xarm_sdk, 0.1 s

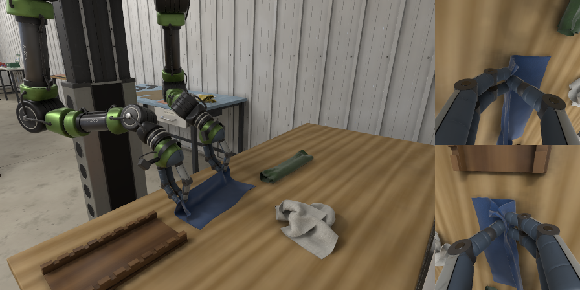R 467 -89 910, 33 4 -94, -94 -10 -34, 0, tips 0 -11 146, 12 5 147, -12 5 147. L 424 118 910, 33 6 -94, 93 16 34, 0, tips 0 8 145, 12 -4 146, -12 -3 147. Base. Camera 974 -480 1279, -65 68 -34, 73 69 -1
right.set_servo_cartesian([466.8, -88.8, 909.8, -160.4, 0.0, -83.9])
right.set_gripper_position(0)
right.move_thumb(0.0, -10.7, 145.9)
right.move_index(11.5, 4.6, 147.2)
right.move_middle(-11.5, 5.1, 146.9)
left.set_servo_cartesian([423.8, 118.0, 910.3, 160.4, 0.2, 100.0])
left.set_gripper_position(0)
left.move_thumb(0.0, 8.0, 144.9)
left.move_index(11.5, -4.1, 146.1)
left.move_middle(-11.5, -3.3, 146.9)
base.move(0.0, 0.0, 0.0)

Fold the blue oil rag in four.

right.set_servo_cartesian([458.5, -91.1, 900.9, -159.5, 0.0, -83.9])
right.set_gripper_position(3)
right.move_thumb(0.0, 8.1, 136.7)
right.move_index(11.5, -10.3, 140.3)
right.move_middle(-11.5, -8.8, 140.3)
left.set_servo_cartesian([414.2, 116.3, 900.4, 159.5, 0.1, 99.9])
left.move_thumb(0.0, -2.2, 140.5)
left.move_index(11.5, 3.2, 142.9)
left.move_middle(-11.5, 5.5, 142.5)
base.move(0.0, -0.1, 0.0)
